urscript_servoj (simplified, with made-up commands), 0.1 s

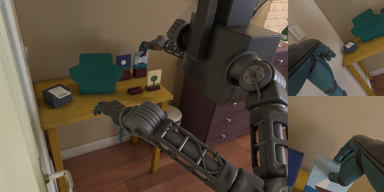R joints -56 -3 72 132 15 -49 57, 43 -706 172, 21 -37 -90, -3 -93 37, 11, tips 16 31 124, 21 57 125, 5 58 125, -13 60 121. L joints 33 52 -33 123 88 -54 -24, 458 91 273, 13 -38 -91, -31 86 -41, 96, tips 15 12 123, 21 -106 124, 4 -106 125, -13 -107 122. Torso joints 426. Base. Camera 599 653 752, -34 -77 -53, -93 37 7
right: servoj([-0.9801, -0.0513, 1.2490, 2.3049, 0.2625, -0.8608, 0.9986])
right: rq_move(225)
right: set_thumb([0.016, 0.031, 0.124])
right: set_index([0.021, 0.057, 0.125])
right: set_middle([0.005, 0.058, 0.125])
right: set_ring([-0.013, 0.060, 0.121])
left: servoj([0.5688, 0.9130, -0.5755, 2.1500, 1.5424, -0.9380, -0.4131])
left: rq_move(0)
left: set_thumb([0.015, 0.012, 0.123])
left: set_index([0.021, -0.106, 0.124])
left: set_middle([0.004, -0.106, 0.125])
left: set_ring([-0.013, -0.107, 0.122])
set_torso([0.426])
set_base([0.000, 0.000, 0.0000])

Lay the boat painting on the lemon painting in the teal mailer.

right: servoj([-1.0705, -0.0304, 1.2665, 2.3579, 0.3025, -0.8908, 1.0691])
right: rq_move(255)
right: set_thumb([0.017, 0.049, 0.118])
right: set_index([0.020, 0.047, 0.121])
right: set_middle([0.005, 0.052, 0.122])
right: set_ring([-0.012, 0.060, 0.121])
left: servoj([0.5676, 0.9137, -0.5750, 2.1489, 1.5435, -0.9376, -0.4157])
set_base([0.000, 0.000, -0.0001])
